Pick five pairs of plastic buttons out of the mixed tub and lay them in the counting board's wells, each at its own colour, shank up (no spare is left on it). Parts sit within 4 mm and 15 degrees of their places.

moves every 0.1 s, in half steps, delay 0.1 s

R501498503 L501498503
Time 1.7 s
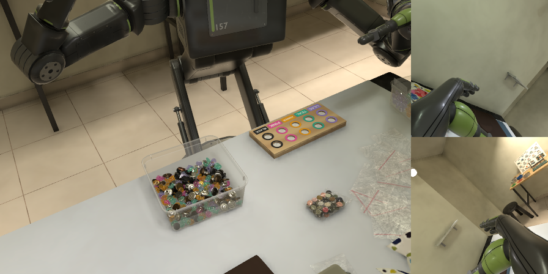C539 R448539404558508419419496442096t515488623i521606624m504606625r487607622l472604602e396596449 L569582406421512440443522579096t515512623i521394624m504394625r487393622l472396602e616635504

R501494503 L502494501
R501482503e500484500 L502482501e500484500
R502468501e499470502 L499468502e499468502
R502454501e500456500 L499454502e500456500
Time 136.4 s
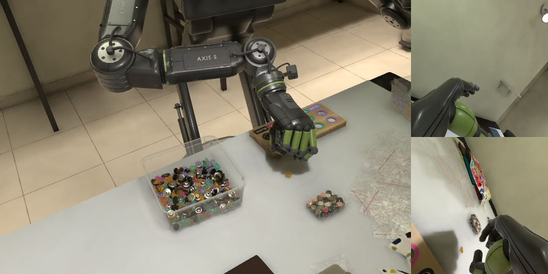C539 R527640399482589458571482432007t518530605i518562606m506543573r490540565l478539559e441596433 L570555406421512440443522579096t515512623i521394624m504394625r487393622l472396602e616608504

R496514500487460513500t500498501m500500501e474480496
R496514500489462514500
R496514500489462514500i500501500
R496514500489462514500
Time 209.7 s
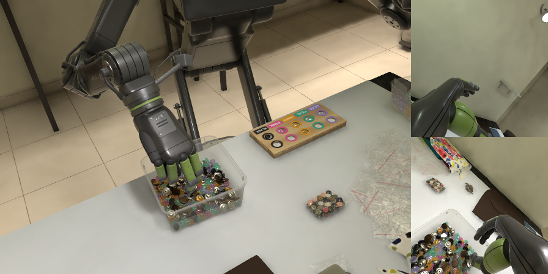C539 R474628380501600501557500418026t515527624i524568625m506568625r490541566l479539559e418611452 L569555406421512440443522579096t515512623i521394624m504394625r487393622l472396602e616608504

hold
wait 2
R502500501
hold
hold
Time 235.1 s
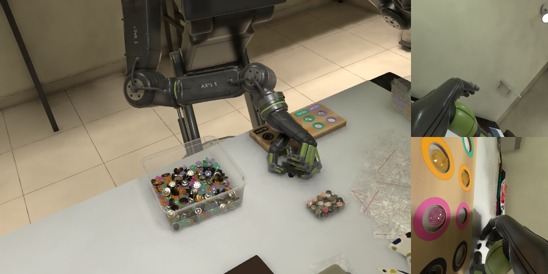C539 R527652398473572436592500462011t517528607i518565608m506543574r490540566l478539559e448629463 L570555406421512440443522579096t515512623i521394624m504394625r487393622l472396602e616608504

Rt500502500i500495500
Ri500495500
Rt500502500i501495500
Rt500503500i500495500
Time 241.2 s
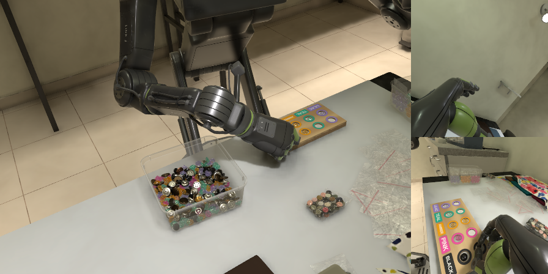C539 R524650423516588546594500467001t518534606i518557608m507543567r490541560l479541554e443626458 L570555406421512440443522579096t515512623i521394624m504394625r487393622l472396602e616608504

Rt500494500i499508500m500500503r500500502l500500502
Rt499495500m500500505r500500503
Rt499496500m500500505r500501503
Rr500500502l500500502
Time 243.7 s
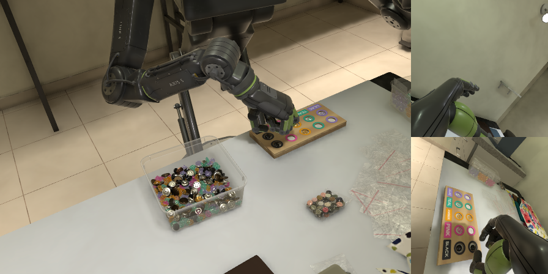C539 R522641422500600500600500492009t518529607i518564608m507543574r490540566l478539559e438622454 L570555406421512440443522579096t515512623i521394624m504394625r487393622l472396602e616608504

Rt500472517i502531517m498524542
Rt499468511i504532508m500555543
Rt499473502i505518501m500552526
Rt498486499i504509499m502537507
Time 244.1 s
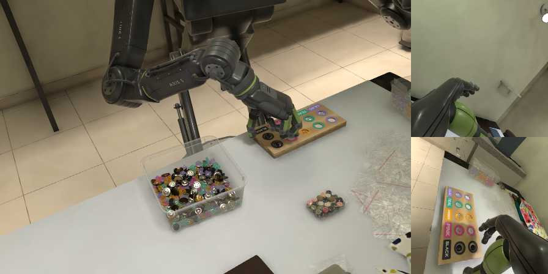C539 R522641422500600500600500492077t517498625i520600626m505581624r490540566l478539559e438622454 L570555406421512440443522579096t515512623i521394624m504394625r487393622l472396602e616608504

Rt498494499i503504499m501516500
hold
hold
R488492488494508494500t500505501i500495500m500494500
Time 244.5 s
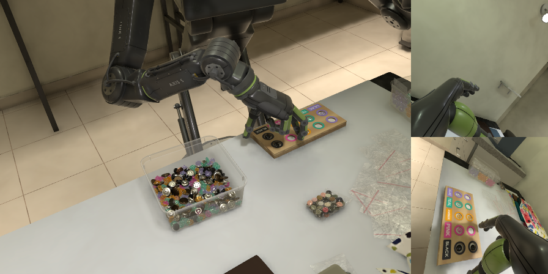C539 R522641422500600500600500492096t515488623i524604625m506606625r490540566l478539559e438622454 L570555406421512440443522579096t515512623i521394624m504394625r487393622l472396602e616608504

R477482472485516486500t500511501i500488500m500488500
R459472455476526481500t500514501m500488500
R444464441472534477500t500512500i500494498m500488500
R435458434475538479500t500511500i500491499m500488500e450508538
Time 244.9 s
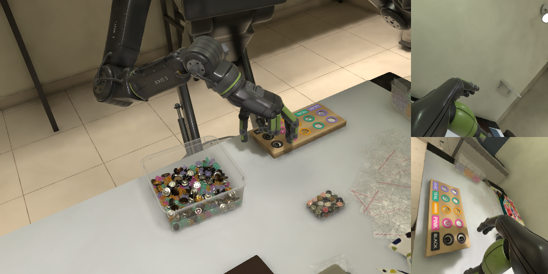C539 R516636414509599486597488478076t515501625i524591625m506594625r490540566l478539559e432623458 L570555406421512440443522579096t515512623i521394624m504394625r487393622l472396602e616608504

R429458431483540485500t500512500i500487500m500488500
R428466430492542490500t500512500i500487500m500488500
R423474429499542495500t500511500i500488500m500488500
R417488432506542497500t500509500i500489500m500489500
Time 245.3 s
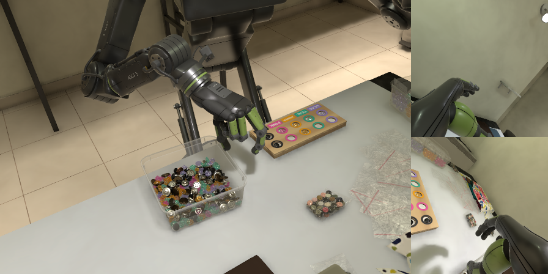C539 R500629398513595472584475452047t515516625i524577625m506578625r490540566l478539559e423623463 L570555406421512440443522579096t515512623i521394624m504394625r487393622l472396602e616608504

R411494434514542499500t500508500i500496500m500495500
R413498439526540506500t500503500i500497500m500496500
R417496444536538510500i500501500m500499500
R435496457533530508500t500504499i500496500m500496499r500500499
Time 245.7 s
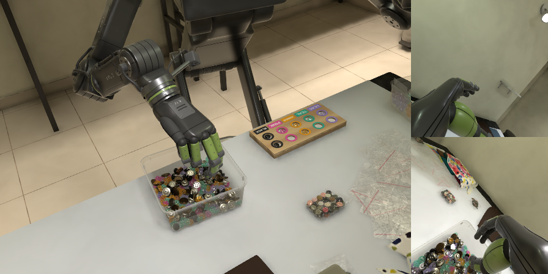C539 R481628385504599485566486426031t515523625i524570625m506569625r490540566l478539559e419619461 L569555406421512440443522579096t515512623i521394624m504394625r487393622l472396602e616608504

R455496474525520505500t500501500i500501500m500499500r500501500
R477496489514510504500t500506499i500497500m500497499r500500499
Rt499500500i500499500m500501500r500500501
Rt500499500i500499500
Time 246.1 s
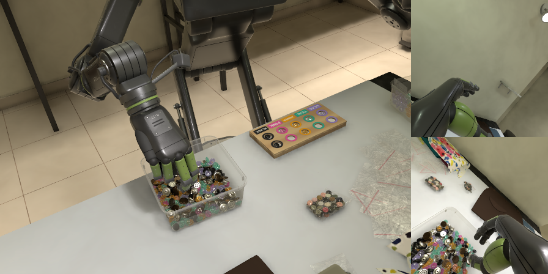C539 R472628380500600501555500417025t515527624i524568625m506567625r490540565l478539559e420614454 L569555406421512440443522579096t515512623i521394624m504394625r487393622l472396602e616608504

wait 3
R502498501
hold
R502498501
hold
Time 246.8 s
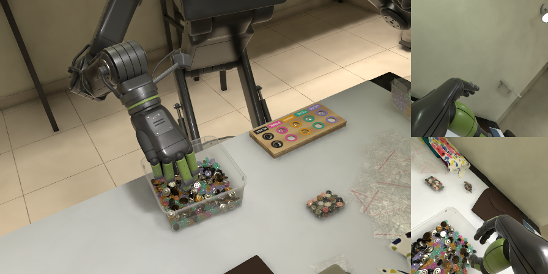C539 R473628380500600500556500417028t515525624i524568625m506568625r490540566l478539559e420614453 L569555406421512440443522579096t515512623i521394624m504394625r487393622l472396602e616608504

hold
R499498502
R500502507500506500500
R503510518500518500500
R507522532498536499500e512532530
R510534546500552500500e520546542
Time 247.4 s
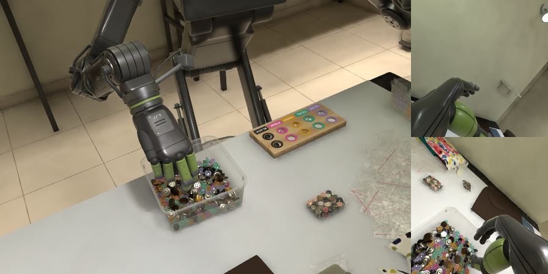C539 R473629382500600500550500414028t515525624i524568625m506568625r490540566l478539559e421615455 L569555406421512440443522579096t515512623i521394624m504394625r487393622l472396602e616608504

R511540553500560500500
R510542554500564500500
R508538549500558500500
R506528536500544500500
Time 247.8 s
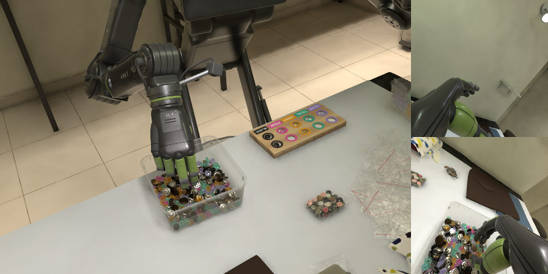C539 R475638392500600500510500400028t515525624i524568625m506568625r490540566l478539559e426625464 L569555406421512440443522579096t515512623i521394624m504394625r487393622l472396602e616608504

R505516524500526500500
hold
R500500504502502501500
hold
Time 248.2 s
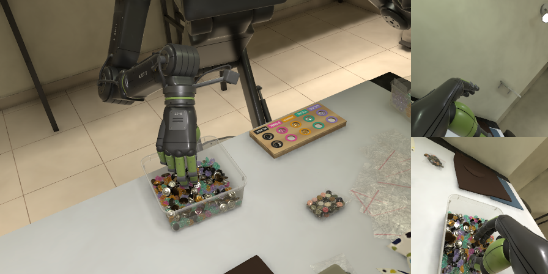C539 R476642397501600499488499401028t515525624i524568625m506568625r490540566l478539559e430629468 L570555406421512440443522579096t515512623i521394624m504394625r487393622l472396602e616608504

hold
R498508503500504500500t500504500i500495500m500496500
R497518505500508500500
R498522503500508500500t500504500i500495500m500496500
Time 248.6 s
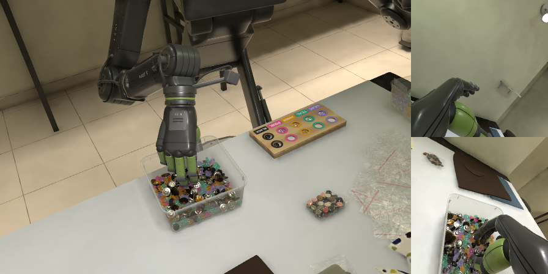C539 R476643398500600500486500401026t515526624i524567625m506567625r490540566l478539559e430629469 L569555406421512440443522579096t515512623i521394624m504394625r487393622l472396602e616608504

R499518502500508500500t500504500i500495500m500496500
R499520502i500495500m500496500
R499524502i500495500m500496500
R497524501t501502501i500495500m500496500
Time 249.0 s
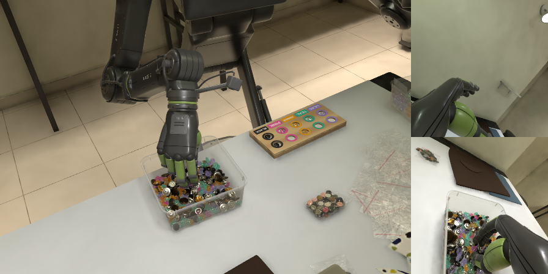C539 R476645398500600500481500402015t514531624i524561625m506562625r490540566l478539559e432630470 L570555406421512440443522579096t515512623i521394624m504394625r487393622l472396602e616608504

Ri500495500m500496500
Rt501501501i500495500m500496500
Rt501501501i500495500m500496500
Rt501504500m500496500
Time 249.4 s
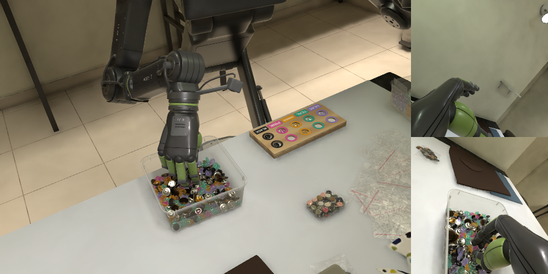C539 R476646398500600500481500402005t514535624i524555626m506557625r490540566l478539559e432631470 L570555406421512440443522579096t515512623i521394624m504394625r487393622l472396602e616608504

Rt501500500m500496500
R497502501t501502500i500498500m501500500
R497494501t501506498i499497499m500499499r500500498l501500499
R497480501t501507498i499496498r500500497l501500497
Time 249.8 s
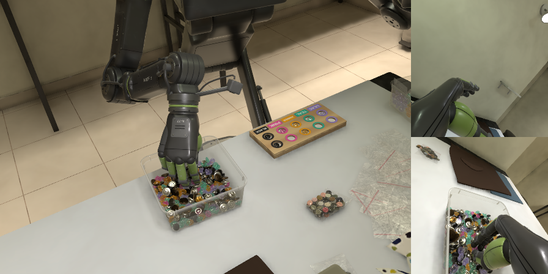C539 R476647398500600500481500402001t515536624i524550626m506553625r490540566l478539559e432631470 L570555406421512440443522579096t515512623i521394624m504394625r487393622l472396602e616608504

R497466501t501507498m500497499r500500497
R499460502r500500497l500500497
R499464502r500500497
R499476502t501506499r500500497l500500498
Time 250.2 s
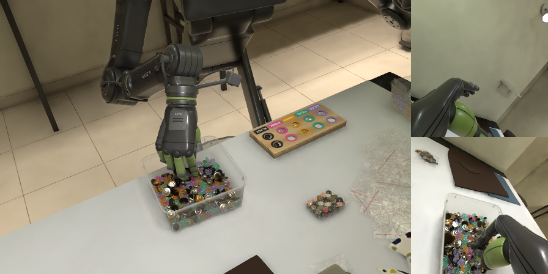C539 R476641398500600500481500402000t515539623i523546624m506551624r490540563l479539556e432630468 L569555406421512440443522579096t515512623i521394624m504394625r487393622l472396602e616608504

Rr500500497l500501498
Rm500499500r500501498l500501498
Rt501506498r500501498
Rt501507498m500498500l500501499
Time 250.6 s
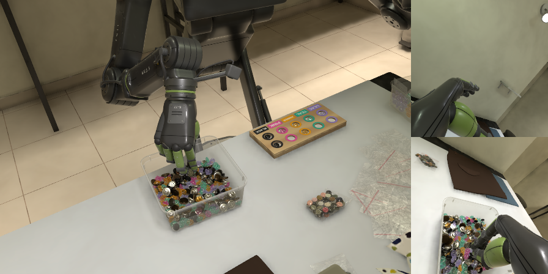C539 R476638398500600500481500402000t514539624i523546624m506550624r490541559l479540553e433629467 L569555406421512440443522579096t515512623i521394624m504394625r487393622l472396602e616608504

Rt501504499i500502500m500499500r499502499
Rr499501501l500500501
R500498500500496500500t501503499i501505502m500501500
R505500499500484500500t501498500i500504501m500506501r500500502
R509502496500468500500t501490500i502515501m500514501r500500503l500500502
R513502494500450500500t501486500i502519501m500516500r500500504l501498504
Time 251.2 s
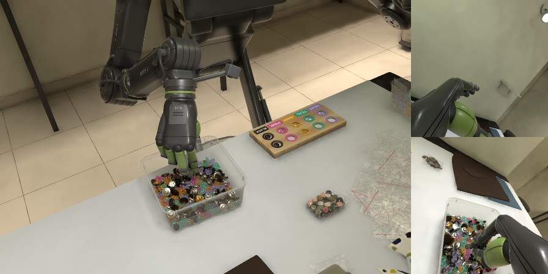C539 R476639398500600500486500401000t514539624i523549625m507552625r490542560l478541554e432629466 L570555406421512440443522579096t515512623i521394624m504394625r487393622l472396602e616608504

R515502490500438500500t500489500i500516500
R517502491498434499500i499509499r500500502l501499503
R518504492498432499500r500500502
R519502491498430499500l500500502
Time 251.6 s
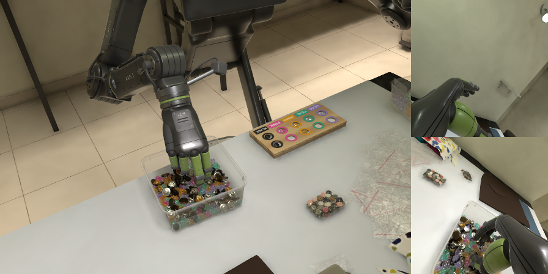C539 R480640395499600500528501404026t515526624i524568626m507568625r490541564l479539558e425625465 L569555406421512440443522579096t515512623i521394624m504394625r487393622l472396602e616608504

R519502491501432498500r500499501
R519502491501432498500r500499501
R517502491498436499500
R514500492498450499500
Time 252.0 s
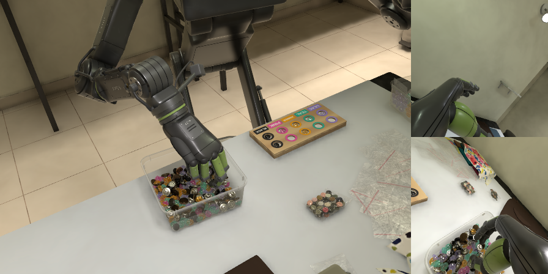C539 R484641393500600501572501431028t515525624i523569625m507568625r490541565l479539560e420619460 L569555406421512440443522579096t515512623i521394624m504394625r487393622l472396602e616608504

R509498496501466498500
R506498501501482498500
R502498501
hold
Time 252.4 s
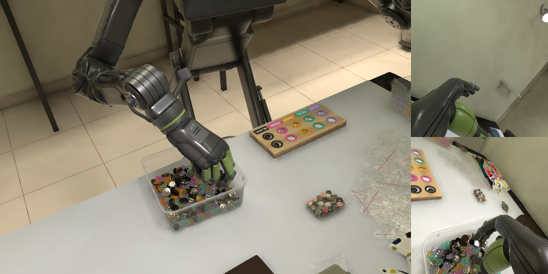C539 R487641392500600500588500453028t515525624i523569625m507568625r490540566l479539560e421616456 L569555406421512440443522579096t515512623i521394624m504394625r487393622l472396602e616608504

hold
R500508500t500504500i500495500m500496500
R498518499
R498522499t500504500i500495500m500496500
R500518500t500503500i500495500m500496500
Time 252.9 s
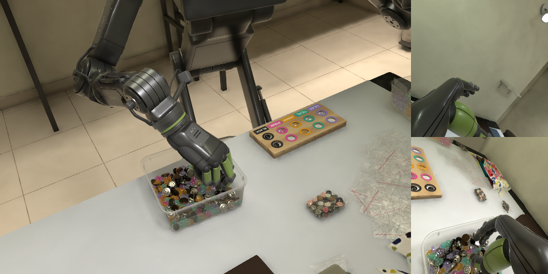C539 R487643391500600500588500453022t515528624i523565625m507565625r490540566l479539560e421617456 L569555406421512440443522579096t515512623i521394624m504394625r487393622l472396602e616608504

R501514503t500503500i500495500m500496500
R499510502t500503500i500495500m500496500
R499506502t500498500i500495500m500496500
Ri500495500m500496500
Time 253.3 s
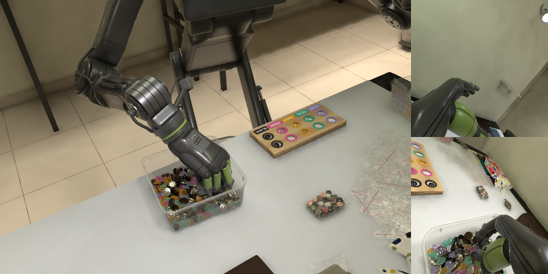C539 R487646391500600500588500453014t515531624i523560625m507561625r490540566l479539560e421618457 L569555406421512440443522579096t515512623i521394624m504394625r487393622l472396602e616608504

Ri500495500m500495500
Ri500494500m500501500
R499502502t500504500i500499500m500500499l500500499
Rt501508499i500499499m500498499r500500497l501500498
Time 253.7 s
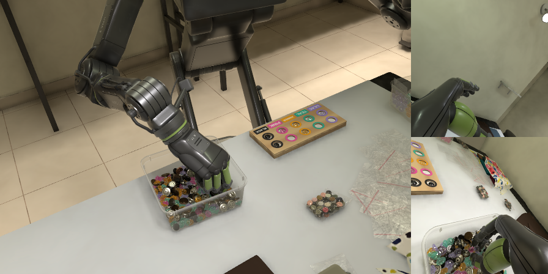C539 R487647391500600500588500453011t515529624i524553626m507556625r490540566l479539560e422618457 L570555406421512440443522579096t515512623i521394624m504394625r487393622l472396602e616608504

R499496502i499500498l501500497
R499486502r500500497
R499474502t500505499i500498499m499497499r500500497l501500497
R499466502t499502500
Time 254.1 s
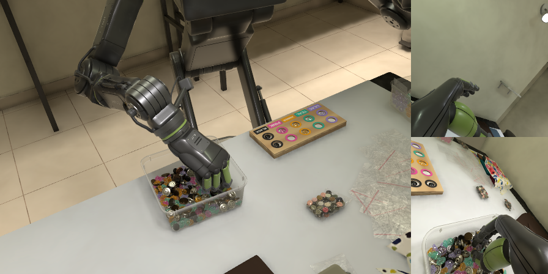C539 R487646391500600500588500453003t516535623i523552624m507555624r490540563l479539557e421618457 L569555406421512440443522579096t515512623i521394624m504394625r487393622l472396602e616608504

R499462502r500500497l500501498
R499464502t500501500m500499500r500501498
R499476502t500501501i501500501m501498501r500500506l500500505
Rt500502501
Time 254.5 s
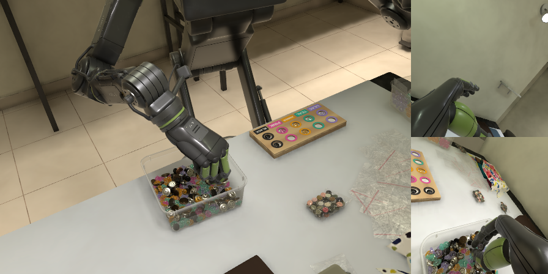C539 R487639391500600500588500453000t515537623i523550624m506553624r490540560l479540554e421616455 L569555406421512440443522579096t515512623i521394624m504394625r487393622l472396602e616608504

Ri500500501m500498501
Rt500504501
R501496503t499504500
R505486503496496500500t500503499i500499500m500498500
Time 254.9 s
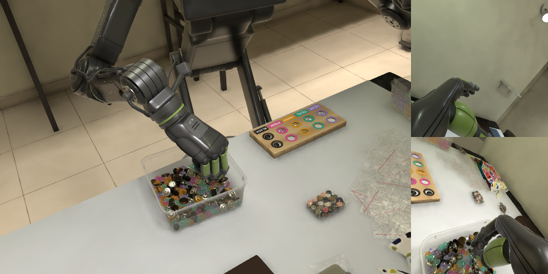C539 R487638391500600500588500453000t515539625i524551625m506551625r490540566l479539560e421615455 L569555406421512440443522579096t515512623i521394624m504394625r487393622l472396602e616608504

R512474503491488499500t500507497i499496499m500496498r500500498l500500498
R528464507483474497500r500500497
R547458511476462493500r500500497l501500497
R560466512477452496500r500500497
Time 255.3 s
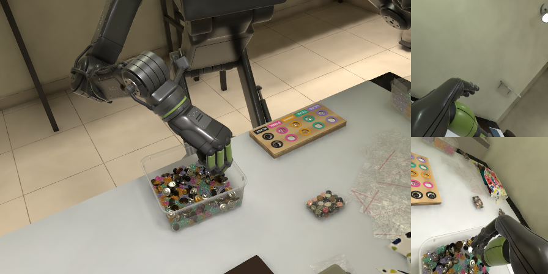C539 R490633392502600493593496463000t515541624i524550625m506550625r490540564l479539558e422614453 L569555406421512440443522579096t515512623i521394624m504394625r487393622l472396602e616608504

R569482513480444498500r500500497l501500498
R571504514486442501500r500500497l500500498
R572522515492440505500r500500497l500500498
R571534517499442509500l500501498
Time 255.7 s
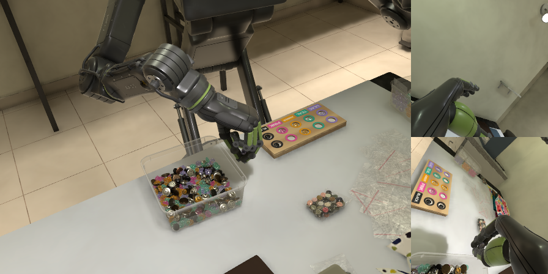C539 R505630393509598481600491502000t515541624i524550625m506550625r490540561l479539555e429612448 L569555406421512440443522579096t515512623i521394624m504394625r487393622l472396602e616608504

R571540517505444512500r500501498l500501498
R570540516511446516500
R564538514518450517500l500501499
R550534513517462515500r499501499
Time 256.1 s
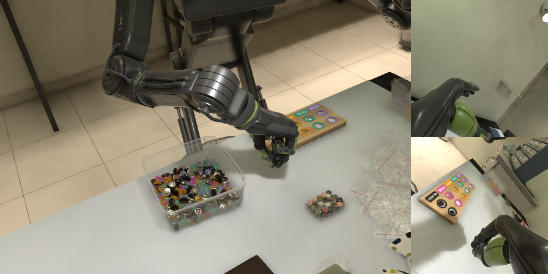C539 R521639397507599489590499544000t515541624i524550625m506550625r490541558l479540553e447608440 L569555406421512440443522579096t515512623i521394624m504394625r487393622l472396602e616608504

R532530509513476510500
R511526504506488506500r500501499
R501522503
R497516501
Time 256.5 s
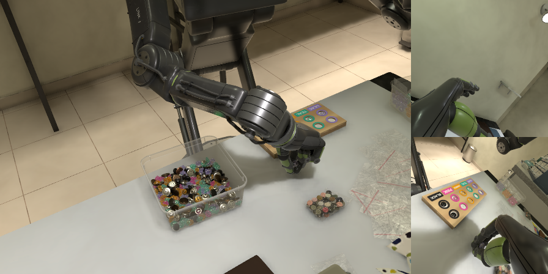C539 R529646400500600500579500562000t515541624i524550625m506550625r490542557l478541552e463602436 L570555406421512440443522579096t515512623i521394624m504394625r487393622l472396602e616608504

R497508501
R497502501
hold
hold
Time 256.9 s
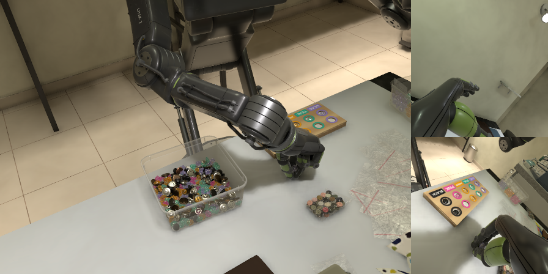C539 R529649400500600500579500562000t515541624i524550625m506550625r490542557l478541552e463602437 L570555406421512440443522579096t515512623i521394624m504394625r487393622l472396602e616608504

hold
hold
hold
R496498502
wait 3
Rt501505498i499498499m500499499r500500501
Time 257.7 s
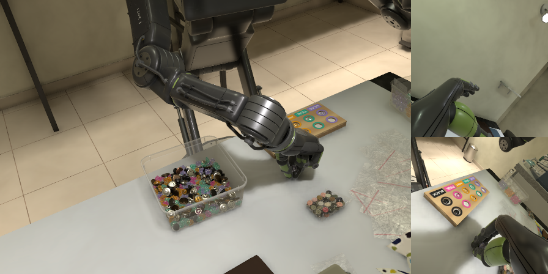C539 R528649400500600500579500562000t515541624i524550625m506550625r490542557l478541552e463603437 L570555406421512440443522579096t515512623i521394624m504394625r487393622l472396602e616608504

Rt500498500i501507501m500506500r500499502l500500502
Rt500490500i501507499m500513500r500499506l501498506
Rt500488501i501513501m500514501r500499504l500499504
Ri500511500
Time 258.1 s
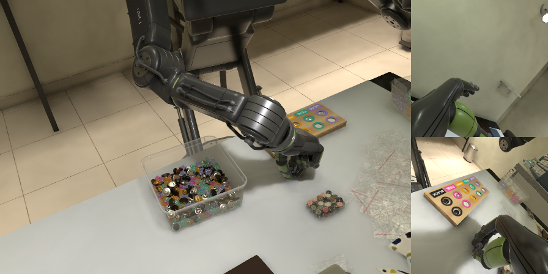C539 R528649400500600500579500562006t515536624i524555625m507559625r490541562l479540556e463603437 L570555406421512440443522579096t515512623i521394624m504394625r487393622l472396602e616608504

Rt500495500i499507500r500500502l500500502
hold
Rr500500502
Rr500500502l500500501
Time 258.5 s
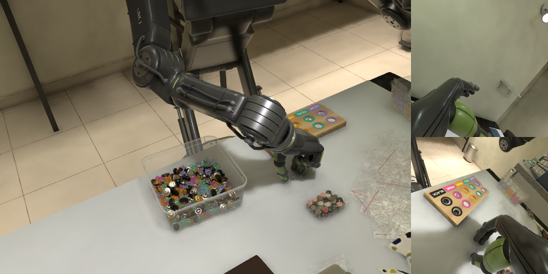C539 R528649400500600500579500562021t515529624i523565625m507565626r490541564l479540559e463603437 L570555406421512440443522579096t515512623i521394624m504394625r487393622l472396602e616608504

hold
R497496501
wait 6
R499496502
R499492502
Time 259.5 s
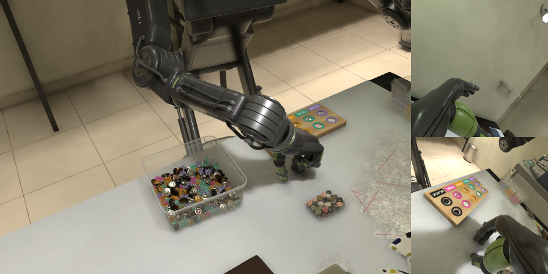C539 R528649400500600500579500562021t515529624i523565625m507565626r490541566l478540559e463603437 L570555406421512440443522579096t515512623i521394624m504394625r487393622l472396602e616608504

R498486503
R495478501
R492472498
R490468494
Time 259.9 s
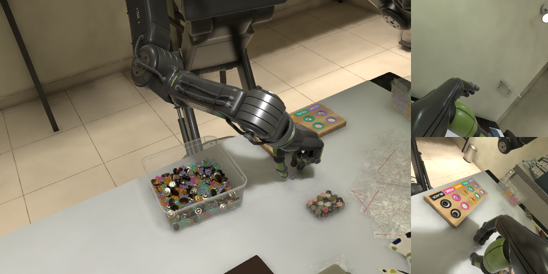C539 R528646400500600499579500562021t515529624i523565625m507565626r490541566l478540559e462602436 L570555406421512440443522579096t515512623i521394624m504394625r487393622l472396602e616608504

R490468494
R490474497
hold
hold
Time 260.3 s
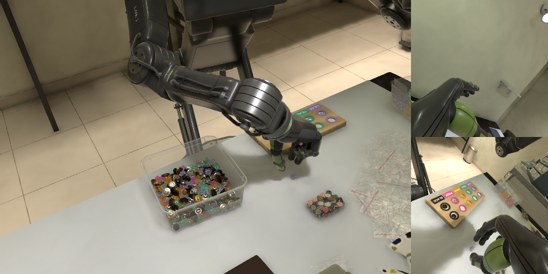C539 R526640398500600499579500562021t515529624i523565625m507565626r490541566l478540559e461600435 L570555406421512440443522579096t515512623i521394624m504394625r487393622l472396602e616608504

R499498502
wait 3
Rt500496501i500506502m499496497
Rt499483503i498520503m499485485
Rt499470501i497530501m499479468
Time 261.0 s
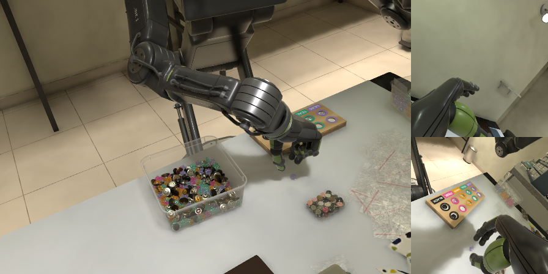C539 R526640398500600500579500562024t515526625i523569627m506562623r490541566l478540559e461600435 L570555406421512440443522579096t515512623i521394624m504394625r487393622l472396602e616608504

Rt500466498i494531497m500484458
Rt501476496i494521495
Ri495510497
Rm501500495
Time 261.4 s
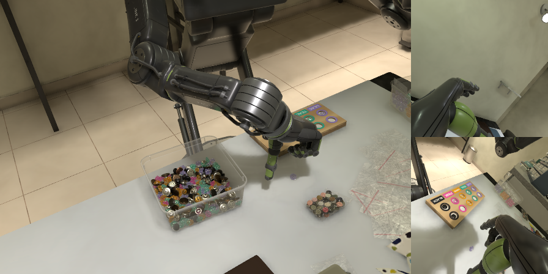C539 R526640398500600500579500562068t515490624i517604624m506542579r490541566l478540559e461600435 L570555406421512440443522579096t515512623i521394624m504394625r487393622l472396602e616608504

Rm500501496
hold
hold
hold
R499498502500502500500t500515501i500484501
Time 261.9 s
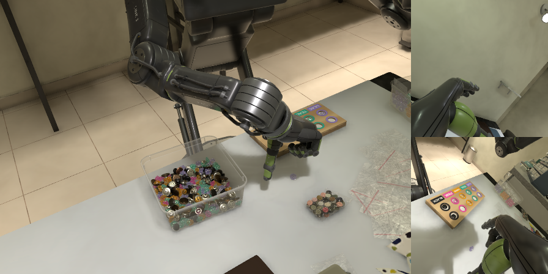C539 R526640398500600500579500562071t515488623i515606624m506543574r490541566l478540559e461600435 L570555406421512440443522579096t515512623i521394624m504394625r487393622l472396602e616608504

R499498502497504498500t500517499i500483500
R499498502492506498500t500515496i500486495
R499498502490508497500t500511490i501487483
R498498503487512495500t501511485i501489485
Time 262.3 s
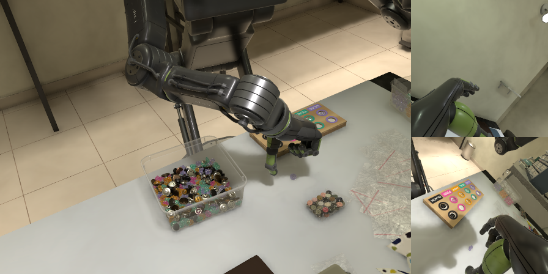C539 R527640398501600496581502559043t515506621i515586621m506543574r490541566l478540559e459601435 L570555406421512440443522579096t515512623i521394624m504394625r487393622l472396602e616608504

R499498502484516495500t501511487i501490490
R501500503482516494500t501512492i501490497
R502498504481516493500t500509497i500494499
R501498503481518493500t500503500i501495500
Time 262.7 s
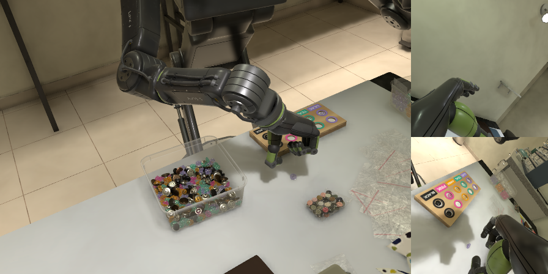C539 R527640398503599483587505549020t517521606i517571608m506543574r490541566l478540559e454606438 L570555406421512440443522579096t515512623i521394624m504394625r487393622l472396602e616608504

R501498503481518493500i501496500
R501500503481518493500t500499500i500497500
R501502503481518493500t501503500
R501504503481516493500t501504500
